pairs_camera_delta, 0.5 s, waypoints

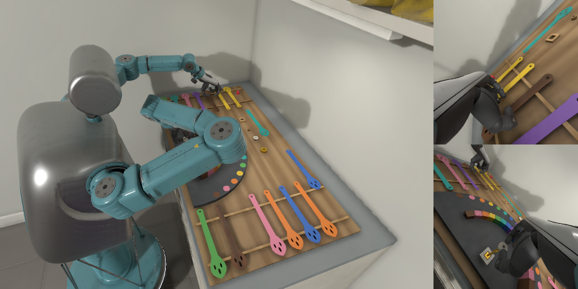R -118 -15 938, -1 73 68, 83 -37 41, 8, tips 17 30 107, 18 62 108, 6 44 68. L -28 -254 1299, -1 74 67, -95 21 -24, 13, tips 17 -27 106, 18 -66 108, 6 -43 74. Base. Camera 719, 1 -74 -67

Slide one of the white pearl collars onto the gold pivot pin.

R: position x=+0 y=+5 z=+5 rotation rx=+1.4 ry=-0.7 rz=+0.1 grip=-2 thumb thumb_x=+0 thumb_y=+1 thumb_z=-1 index index_x=+0 index_y=-3 index_z=-1 middle middle_x=+0 middle_y=+0 middle_z=+0 | L: position x=+0 y=+0 z=+0 grip=+1 thumb thumb_x=+0 thumb_y=+0 thumb_z=+0 index index_x=-1 index_y=+0 index_z=+0 middle middle_x=+0 middle_y=+0 middle_z=-1
